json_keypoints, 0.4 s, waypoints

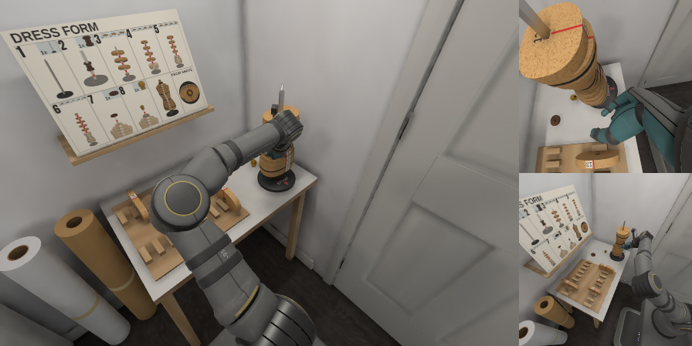R 434 -357 235, 81 15 -56, -34 -67 -67, 16, tips 12 20 105, 13 59 105, 5 37 62. Base. Camera -1 99 717, 52 -52 -67, -71 -71 0
{"arm": {"points": [336.4, -374.8, 302.7, 440.1, -345.0, 247.4, 428.1, -368.8, 223.6], "thumb": [12.4, 19.5, 104.6], "index": [12.7, 59.0, 105.3], "middle": [5.5, 36.6, 62.3]}, "base": [0.0, 0.0, 0.000]}

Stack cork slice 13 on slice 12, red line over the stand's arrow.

{"arm": {"points": [404.4, -310.4, 277.6, 477.4, -279.3, 185.8, 468.7, -312.4, 174.7], "thumb": [12.5, 19.3, 104.6], "index": [12.6, 59.1, 105.3], "middle": [5.4, 36.8, 62.0]}, "base": [0.1, 0.0, 0.000]}
